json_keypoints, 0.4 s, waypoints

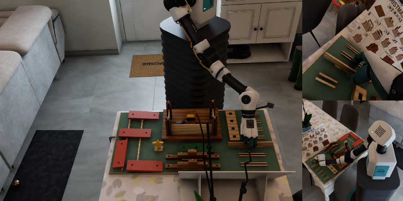R 606 -288 41, 0 0 -100, 71 -71 -1, 20, tips 15 29 124, 24 65 125, 6 65 125, -10 40 66, -21 39 60. Base. Camera 1121 -1241 1254, -60 45 -66, 66 75 -9
{"arm": {"points": [606.0, -288.8, 161.2, 591.4, -274.0, 41.3, 619.9, -302.5, 41.1], "thumb": [15.1, 29.4, 123.9], "index": [24.1, 64.5, 124.9], "middle": [6.3, 65.0, 125.2], "ring": [-9.7, 40.0, 65.8], "little": [-21.4, 38.6, 59.8]}, "base": [0.0, 0.0, 0.000]}

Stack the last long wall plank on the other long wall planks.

{"arm": {"points": [605.3, -288.4, 161.6, 594.2, -277.4, 41.6, 616.1, -299.1, 41.6], "thumb": [15.1, 33.4, 123.9], "index": [24.2, 59.1, 125.0], "middle": [6.3, 57.8, 125.2], "ring": [-9.8, 40.0, 65.8], "little": [-21.0, 39.2, 59.3]}, "base": [0.0, -0.2, 0.000]}
